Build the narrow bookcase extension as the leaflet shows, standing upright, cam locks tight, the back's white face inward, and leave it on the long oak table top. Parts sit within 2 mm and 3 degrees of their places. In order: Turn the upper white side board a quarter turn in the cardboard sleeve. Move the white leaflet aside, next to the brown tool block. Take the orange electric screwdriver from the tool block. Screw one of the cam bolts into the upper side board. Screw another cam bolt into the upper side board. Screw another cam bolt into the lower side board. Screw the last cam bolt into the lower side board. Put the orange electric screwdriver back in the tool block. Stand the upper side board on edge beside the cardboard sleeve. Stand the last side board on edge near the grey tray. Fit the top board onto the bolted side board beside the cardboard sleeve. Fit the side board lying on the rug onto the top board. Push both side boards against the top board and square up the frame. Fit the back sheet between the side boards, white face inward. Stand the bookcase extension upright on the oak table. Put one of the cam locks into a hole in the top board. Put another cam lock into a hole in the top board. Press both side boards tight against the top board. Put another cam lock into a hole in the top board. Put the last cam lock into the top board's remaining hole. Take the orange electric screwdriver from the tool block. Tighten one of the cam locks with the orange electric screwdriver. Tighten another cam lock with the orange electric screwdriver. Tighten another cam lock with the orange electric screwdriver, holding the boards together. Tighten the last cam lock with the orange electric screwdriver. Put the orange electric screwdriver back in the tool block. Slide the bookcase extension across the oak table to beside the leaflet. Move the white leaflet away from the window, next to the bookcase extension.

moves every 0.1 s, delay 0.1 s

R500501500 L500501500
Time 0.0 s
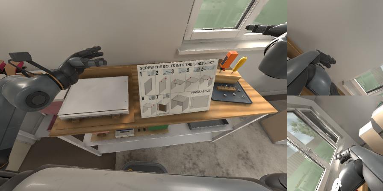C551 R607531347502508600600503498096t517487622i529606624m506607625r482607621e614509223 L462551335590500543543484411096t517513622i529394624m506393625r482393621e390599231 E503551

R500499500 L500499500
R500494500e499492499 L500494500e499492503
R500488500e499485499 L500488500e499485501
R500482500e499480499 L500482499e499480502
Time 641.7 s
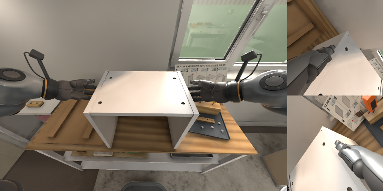C545 R542567325404519519527574562028t558603574i533642597m506653601r478643597e622525223 L459567326597520514524427437028t558397574i533357596m506347601r478355597e387517223 E501545

Ri499498502m499471522r500499502 Lm499528522
Ri499498501m499471522 Li499504504m499528522
Ri499499500 Lm499528522
Ri499499500m499472521 Lm499528522
Ri499499500m499472521 Li499504505m499527522
Ri499499499m499472521 Lm499527522r500501500
Ri499499499m499472521r500499500 Lm499527522
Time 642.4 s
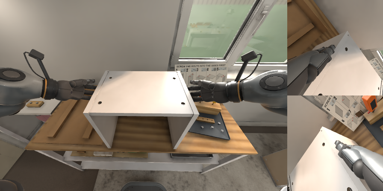C545 R542567325404519519527574562028t558603574i533642598m506652602r478644598e622525223 L459567326597520514524427437029t558397574i533357596m506347601r478355597e387517223 E501545

Ri499499498m499472522 Lm499528523
Ri499500497m499472522 Li499505505m499528523r500500499
Ri499498500m499472522r500500501 Lm499528522
Ri499499498m499471523r500500501 Lm499528522r500500498
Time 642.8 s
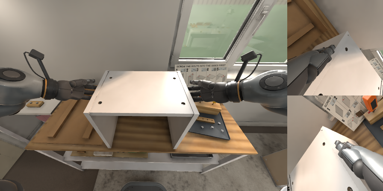C545 R542567325404519519527574562029t558603574i533643595m506654600r478644596e622525223 L459567326597520514524427437028t558397574i533357597m506347601r478356598e387517223 E501545

Ri499500498m499471523 Li499504504m499528522r500500498
Ri499500500m499470524r501498502 Lm499527522r500500497
Ri499500501m499470524r501498503 Lm499527522r500499496
R482502498i500499503m499469524 L517503497m499527522r500498496
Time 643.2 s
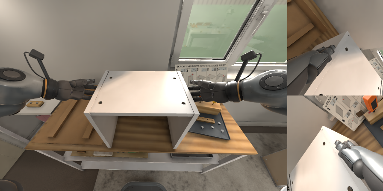C545 R542567325404519519527574562029t558603574i533643593m506654600r478645596e622525223 L459567326597520514524427437028t558397574i533357596m506347601r478356597e387517223 E501545

R484501498i500500503m499469524 L516503497m499527522r500498495
R486501498i500499503m499469524r501499502 L515503497m499527522r500502503
R486501498m499469524 L514502497m499527522r500502504
R486500498i500498502m499469524r501498502 Lm499528522r500502504
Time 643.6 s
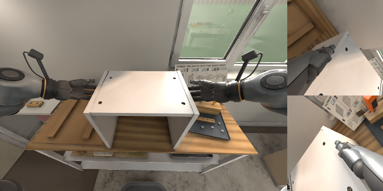C545 R542567325403519518526574562029t558603574i533643595m506654600r478645597e622525222 L459567326597519513524426437029t558397574i533357596m506346601r478355595e387517223 E501545

Ri500498503m499470524 L514502497m499528522
R485500497m499470524r501498502 L513501497i499504505m499528522
R486499497m499470523r500499500 Lm499528521r500500501
Rm499470523 L513501496m499528521r500499500
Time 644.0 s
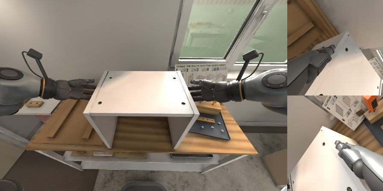C545 R543566324403518517525575562028t558603574i533642597m506653602r478643598e622525222 L458566326597519513523425437028t558397574i533358597m506347601r478357597e387517222 E501545

Ri500499501m499470522 L514501496m499527521
Rm499470522r500500499 Lm499527521
Rm499471522r500500498 Li499503503m499527521
Rm499471522r500500498 Lm499527521r500500499
Rm499471522r500501497 Lm499527521
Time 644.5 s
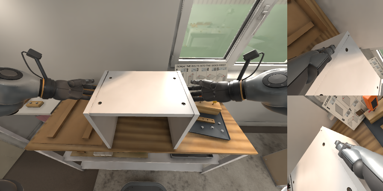C545 R543566324403518517525575561028t558603574i533642597m506653602r478643598e622525222 L458566325598518513522425438027t558397574i533358597m506348602r478355597e387517222 E501545

Rm499471522r500502496 Lm499526521r500500499
Ri499500500m499471522r500503494 Li499502503m499526521
R485500497m499471522r500503493 Lm499526521
Rm499471522r500504493 Li499503503m499527521r500500501
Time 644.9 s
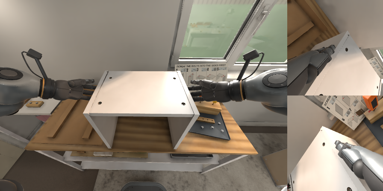C545 R543566324403517517524575561028t558603574i533642597m506653601r478644597e622525222 L458566325598518512522425438028t558397574i533357597m506347601r478356596e387517222 E501545

Rm499471522 Li499504504m499527522
Rm499471522r500499502 Lm499527522
Rm499471523 Li499503503m499527521
Rm499470523 Li499502502m499527521
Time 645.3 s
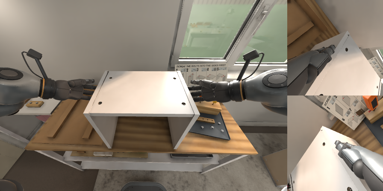C545 R543566324403517517524575561029t558603574i533643596m506653601r478647593e622525222 L458566325598518512522425438028t558397574i533358597m506347601r478356597e387517223 E501545

Rm499470523r500498503 Lm499527521
Rm499470523 Lm499526521
Rm499470523 Lm499526521
Rm499470523 Lm499526521
Rm499470523 Lm499526521
Rm499470523r500499501 Lm499526521
R486499497m499470523 L512501497m499526521
R488499497m499470523 L510500497m499526521
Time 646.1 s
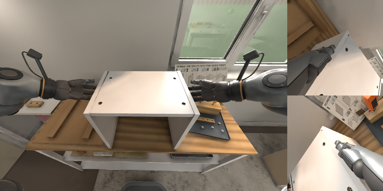C545 R543566324403517517524575561029t558603574i533643596m506653601r478645596e622525222 L459566325598518512522425438028t558397574i533358597m506347601r478356597e387517223 E501545

R489499498m499470523r500499501 L509500498m499526521
R489498498m499470523r500499501 L509500498m499526521
R489498497i500499501m499470523 L509499497m499526520
R490498497m499470523 Li500501501m499525520
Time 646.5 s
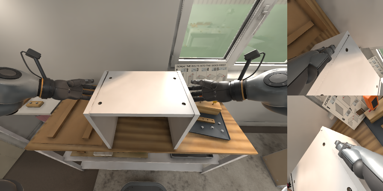C545 R543566324403517516523576561028t558603574i533643596m506653601r478644597e622525221 L458566325598517511520424438027t558397574i533358597m506348602r478356597e387517222 E501545

R490497497m499471523 L509499497m499525520
R490497497m499471522 Lm499524519
Rm499471522 Lm499524519
Rm499471522 L510499496m499524519
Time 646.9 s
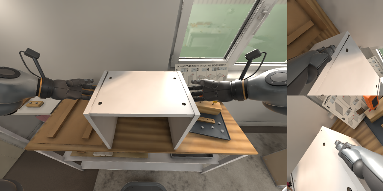C545 R544566324403516516522576561028t558603574i533642597m506653601r478644597e622525221 L457566325598516511519424438027t558397574i533358597m506348602r478356597e387518222 E501545

Rm499471522 Lm499524519
Rm499471522 Lm499524519
Rm499471522 Li500500501m499523519
R491499496i500500501m499471522 L508500497m499523519
R492501496m499471522 L505501497i499500500m499523519
R493501497i500501500m499471522 L502501497i499502502m499523518
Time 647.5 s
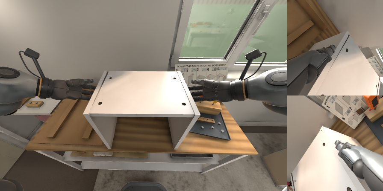C545 R544566324402515516522577561028t558603574i533642597m506652602r478644597e622525221 L457566325598516510519424438028t558397574i533358597m506348602r478356597e387518222 E501545

R493501497i500501498m499472521r500501500 L501501497i500499499m499522517
R493501496i500502497m499474519 L499501497m499520516
R494501496i500502498m499475518 L498500497m499519515
R494500496i500501498m499476517r500500499 L497500497i500499498m499516513
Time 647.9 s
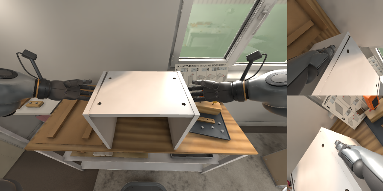C545 R545567324402515515521576561026t558603574i533642598m506648606r478645597e622525220 L454566325598515509517423438026t558397574i533357597m506352606r478356597e386518221 E501545

R494499496i500501498m499478516r500499500 L496499497m499516512
R494499496i500501499m499482514 L495499497i500498498m499515511
R495499496i500500499m499484512 L493499497i500499498m499513510
R498498496m499485511 L491499498m499510508
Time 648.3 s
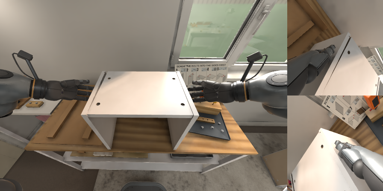C545 R545567324402514514519576562024t558603574i533643596m506645610r478644597e622526220 L451566325599513508515423438023t558397574i533358598m506357611r478356597e386518221 E501545

R503497496i500499501m499488509 L490499498m499507505
R508496497m499490507 L490499498m499502502
R511496498m499494504 L490499499m499499499
R511498500m499498500 L492499500m500490492
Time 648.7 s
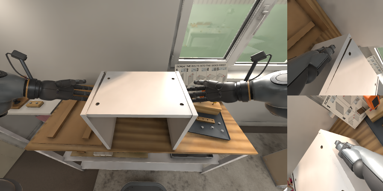C545 R548566323402512512517577562020t558603574i533643596m506637617r478644597e621526219 L447566325599512507513423437019t558397574i533357596m506365617r478356597e386519220 E501545

R509500501m499509493 L494500501m500487489
R506501500m500517486 Lm500489490
Rm500516486 L499501500m500492492
Lm500495494
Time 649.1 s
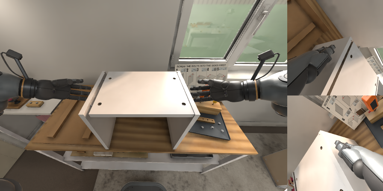C545 R552565323401511512516577562023t558603574i533643597m506642612r478644597e621526218 L445565325599511506513423437026t558397574i533357596m506352607r478356597e387519220 E501545

Rm500504495
hold
hold
hold
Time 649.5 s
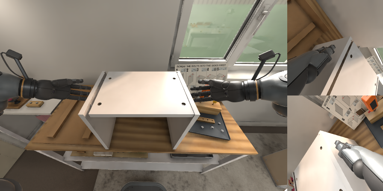C545 R552565323401511512516577562028t558603574i533643597m506652602r478644597e621526218 L445565325599511506513423437028t558397574i533357596m506347601r478356597e387519220 E501545

R500499500 L500499500
R500493500e500492499 L500493500e501491499
R500486500e500484499 L500486500e501483499
R500481500e500479499 L500480500e501479499
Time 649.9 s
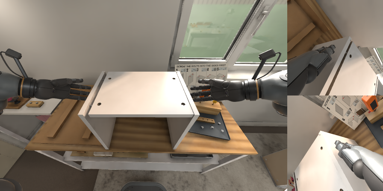C545 R552564323401511511516577562028t558603574i533643597m506653601r478644597e621526217 L445565325599511506513423437028t558397574i533357596m506347601r478356597e387518220 E501545

R500476500e499479498 L500476499e502478497
R500477500e499480498 L499478500e501479498
R500481500e500480499 L500481500e500480499
R500482500e500479499 L500482500e500479499
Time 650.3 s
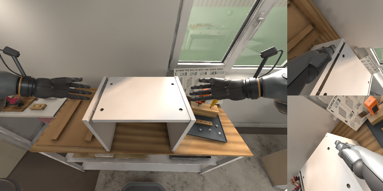C545 R552563323401511512516577562028t558603574i533643597m506653601r478644597e621526217 L445563325599511506513423437028t558397574i533357596m506347601r478356597e387518219 E501545

R500480500e499479499 L500480500e501478499
R500480500e499480499 L500480500e501479499
R500482500e500480499 L500481500e501480499
R500483500e500480499 L500483500e500480499
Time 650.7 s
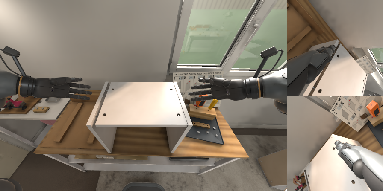C545 R552563323401511512516577562028t558603574i533643597m506653601r478644597e621526217 L445563325599511506513423437028t558397574i533357596m506347601r478356597e387518219 E501545

R500483500e500480499 L500483500e500480499
R500481500e500480499 L500482500e501479499
R500482500e500480499 L500482500e501479499
R500486500e500480500 L500486500e500480500
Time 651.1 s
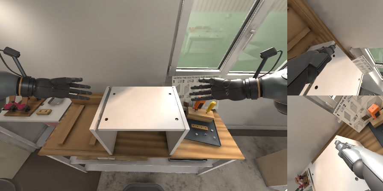C545 R552563323401511512516577562028t558603574i533643597m506653601r478644597e621526217 L445564325599511506513423437028t558397574i533357596m506347601r478356597e387518219 E501545

R500493499e500485500 L500493500e499486500
hold
hold
hold
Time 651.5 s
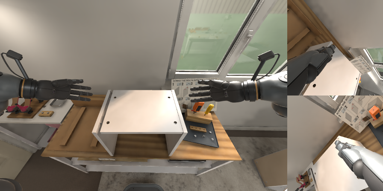C545 R552565323401511512516577562028t558603574i533643597m506653601r478644597e621526218 L445566325599511506513423437028t558397574i533357596m506347601r478356597e387519220 E501545

hold
L500500499
E491503
E467509
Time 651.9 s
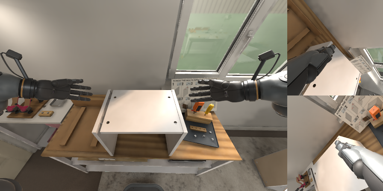C545 R552565323401511511516577562028t558603574i533643597m506653601r478644597e621526218 L445565325599511506513423437028t558397574i533357596m506347601r478356597e387518220 E501545

E435517
E407525
E395528
E403526
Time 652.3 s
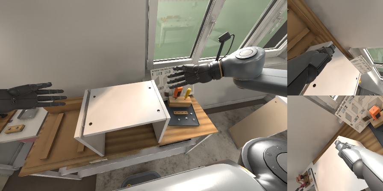C549 R524563334402511484498577564028t558603574i533643597m506653601r478644597e620524252 L420564306594511534530423443028t558397574i533357596m506347601r478356597e394517189 E485549

R500501500 E430518
hold
hold
hold
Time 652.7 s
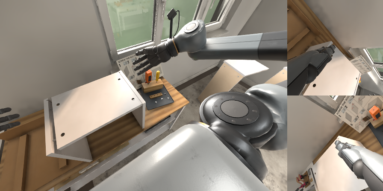C553 R492562337411511456480577561028t558603574i533643597m506653601r478644597e608523286 L402562280580511559545423454028t558397574i533357596m506347601r478356597e410515160 E468553

hold
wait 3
Rt505498501i500498502m500498502
Rt520479513i499489511m500477517r501491509
Rt521450532i498479519m500425520r505448523
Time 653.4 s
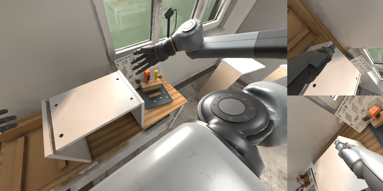C554 R491562337411511455479577560028t560602575i533642598m506651602r478644597e608523287 L401562279579511560545423455028t558397574i533357596m506347601r478356597e411515160 E467554

Rt497421545i497471522m500399486r508407502
Rt453408539i497472517m500417458r507409463
Rt445429521i498481510m500461454r504446451
Rt454457504
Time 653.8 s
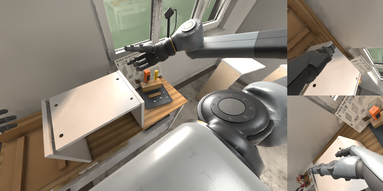C554 R491562337411511455479577560045t552517624i530610622m506547589r487545590e608523287 L401562279579511560545423455028t558397574i533357596m506347601r478356597e411515160 E467554

Rt479481496m500499493r500498490
Rt490492497m500500498r500500494
Rt495497499r500500496
Lt504503501i500502503m500501501
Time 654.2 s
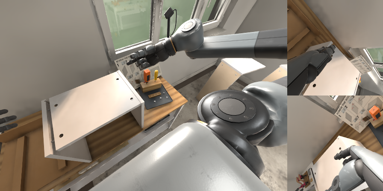C554 R491562337411511455479577560071t519487622i529605624m506544575r487540568e608523287 L401562279579511560545423455028t558397574i533357596m506347601r478356597e411515160 E467554

Lt520522513i499511512m500507507r500502502
Lt521551531i497523520m500518515r501510510
Lt497578545i496530522m500534520r502521516
Lt453592539i498521514m500533516r503530519
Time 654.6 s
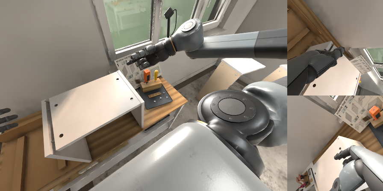C553 R491562337411511455479577560071t517487622i529605624m506544575r487540567e608523287 L401562279579511560545423455044t578426593i532372611m506359612r479361603e411515160 E467554

Lt445572521i498514508m500524509r502521512
Lt458541505i499509504m500515503r502516507
Lt482519497r501509504
Lt489508497
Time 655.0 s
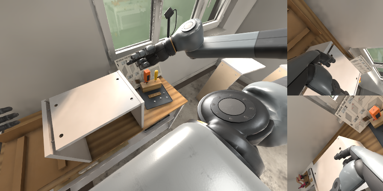C554 R491562337411511455479577560071t517487622i529605624m506544575r487540567e608523287 L401562279579511560545423455096t526508624i529392623m506390625r482388619e411515160 E467554

Lr500503501
Rt500503501i500499500 Lt495500500i500501501m500502500r500503500
R502507500499500498500t500506502i499495502 L499501501500499498500r500502500
R503516501499499495500t500507502 L498502501498498496500t499496501i500504501m500504500r500504500
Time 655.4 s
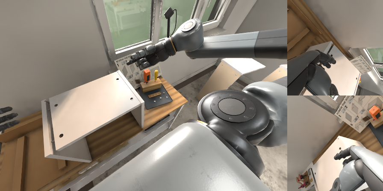C553 R491562337411511455479577560069t517488622i529604624m506544575r487540567e608523287 L401562279579511560545423455096t517513622i529394623m506394625r482394621e411515160 E467554

R505526501498499491500t500511501i499491501 L497503501497497493500
R508536501497499487500t500512499i499488499 L496503502496496490500t500495501i500504501m500501500r500501500
R510543502497498484500t500511496i499489498 L495504503495495488500t500496501i500504500m500505500r500505500
R512547503497499483500t500510491i499491493 L495504503494494487500t500493502i500504501m500502500r501507500
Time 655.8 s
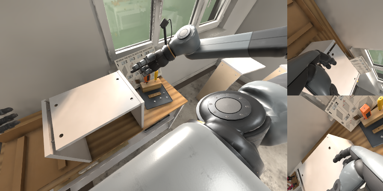C553 R494575337415523453490582557050t517501624i528592625m506544575r487540567e606522291 L400563280577505564537416461094t517508623i529399625m506397625r482397621e410516161 E467554

R514547504497500482500t500512485i499489486 L494504503494494486500t500498500i500501500m500501500r500503500
R517546504498500481500t500511487i499489486 L494504503494494486500t500495500i500505500m500504500r500502500
R519545505499501480500t500510492i499490491 L495503503494493486500i500504500m500505500r500505500
R521544506500502481500t500510497i499490496 L494503503493493486500t500496500i500504500m500506500r500505500
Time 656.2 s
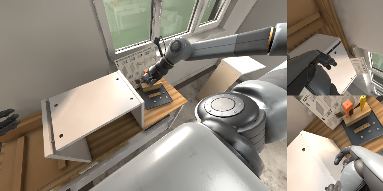C554 R501596338424543451513584553029t517516609i527578611m506544575r487540567e603524299 L397563281570495571522407472084t517502624i528404625m506401624r483402621e407516162 E467554

R523543508501503481500t500505499i499491499 L495504503493494485500t500496500i500504500m500505500r500505500
R524541510502504481500t500503500i499494500 L495505503493494485500t500496500m500505500r500505500
R525539512503505482500i500497500 L494505503493494486500t500496500i500504500m500505500
R526538514504506482500t500501500 L494506502493494486500t499496500i500504500m500505500r500505500
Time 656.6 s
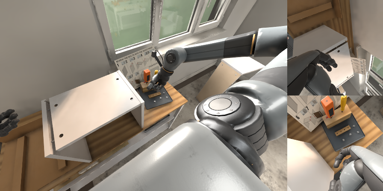C554 R512615342436563455538576553017t517522608i526568609m506544575r487540567e601528306 L394564283561488578502401484073t517498624i528409625m506407624r483409621e405517164 E467554

R527537516506506482500t500502500 L495506502493494486500t500496500i500502500m500501500
R528536518507507483500t500500499i500498499 L495505503493494487500t500487500i500507500m500504500
R528534520508508484500t500502499i499496499m500500498r500500498 L495506503493495487500t500499500i500502500m500502500
R528531521508508485500t500501500i500499500m500500499r500501500 L495506502493495486500t500494500i500504500m500504500
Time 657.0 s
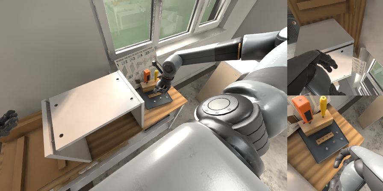C553 R525631350450580467561559553015t517524607i526567609m506544575r487540567e599533312 L392566284551485585483402493061t517490624i527414625m506411624r484413621e402518166 E467554

R527529522509508486500t500503500i500499500r500500499 L495507502492494486500t500505500i500498500m500501500
R526527522510508487500t500501501i500502501m500500501r500500501 L496507502492494486500
R526524521511508488500 L496506502492495486500m500499500
R526522521512509489500e494508508 L495507502492495486500
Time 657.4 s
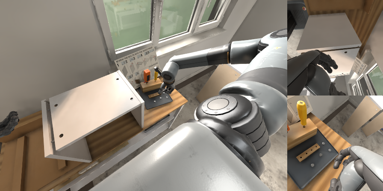C554 R537643360465592484577538551012t517526608i526566609m506544574r487540566e597539316 L389569285541486590462408503063t517492624i527413625m506413624r484413621e400520168 E467554

R525520521512509489500i500501500e493508509 L496507502491495487500
R523518521513508490500 L496507502491495487500
R524519521513508491500 L497508502492495486500
R524521521513508492500 L497508502492495486500
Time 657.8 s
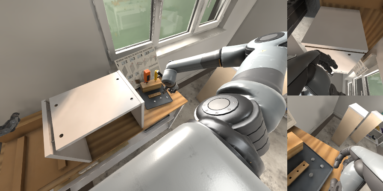C554 R549652370479598505587517546013t517526608i526567609m506544575r487540567e594544320 L387572287531491595443418510064t517493624i527413625m506413624r484413621e397522169 E467554

R519526518512507493500 L497507502491496487500
R514532513509506494500 L498508501491496487500
R508535508506504496500 L497508501491496487500
R504534503 L497508502491496487500
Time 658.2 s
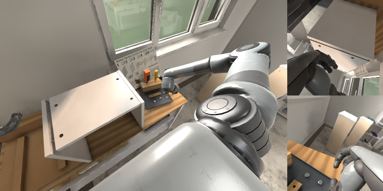C554 R557663378490597521592501539013t517526608i526567609m506544575r487540567e590553324 L386575287523498597427434516064t517493624i527413625m506413624r484413621e395525171 E467554

R501533500 L497507502492496488500
R500532500 L498506501493497490500
R500527499 L499505500495498492500
R500522500 L499504500496498494500
